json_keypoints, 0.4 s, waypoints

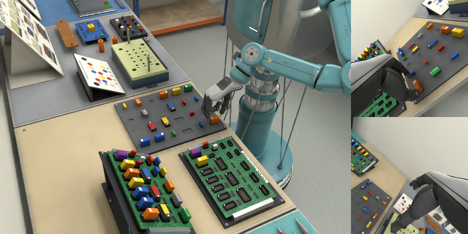R 467 70 393, 0 0 -100, 100 0 0, 96, tips 15 -12 123, 21 106 124, 4 106 125. L 390 238 42, 0 0 -100, -100 0 0, 21, tips 15 -22 124, 15 -73 126, 7 -43 74. Base. Camera 869 944 780, -32 -67 -67, -91 42 1
{"right": {"points": [467.0, 69.7, 513.1, 408.9, 69.7, 393.1, 524.9, 69.6, 393.0], "thumb": [15.0, -12.0, 123.1], "index": [21.2, 105.6, 124.3], "middle": [4.0, 106.3, 125.3]}, "left": {"points": [389.8, 238.2, 162.4, 369.4, 238.3, 42.4, 410.8, 238.4, 42.5], "thumb": [15.3, -21.7, 123.9], "index": [15.0, -72.8, 125.8], "middle": [6.6, -43.4, 74.4]}, "base": [0.0, 0.0, 0.000]}

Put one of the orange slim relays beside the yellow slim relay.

{"right": {"points": [467.3, 69.6, 513.0, 409.2, 69.6, 393.1, 525.2, 69.5, 393.0]}, "left": {"points": [389.9, 238.1, 144.7, 369.3, 238.1, 24.7, 410.5, 238.2, 24.7], "thumb": [15.4, -21.8, 123.9], "index": [15.0, -72.4, 125.8], "middle": [6.5, -43.5, 74.0]}}
